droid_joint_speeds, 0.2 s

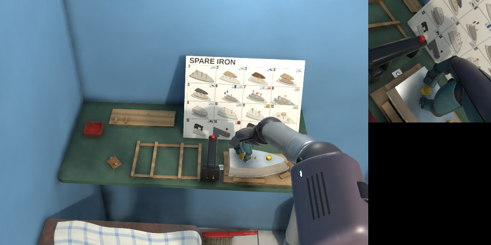R joints 31 6 -2 115 18 24 -26, 452 -208 922, -1 0 -100, 94 -35 -1, 26, tips 15 26 124, 24 67 126, 6 67 125, -10 41 66, -22 40 59. Torso joints 546. Base. Camera -202 623 2014, 56 -48 -67, -66 -75 0

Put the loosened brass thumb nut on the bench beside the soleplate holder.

[-1.07, 0.00, -0.79, 0.01, -1.69, 0.06, 2.53, 0.72, 0.000, 0.000, 0.000, 0.000, 0.000, 0.000, 0.000, 0.000, 0.000, 0.000, 0.000, 0.000, 0.000, 0.000, 0.000, -0.001, 0.000, 0.000, 0.00]
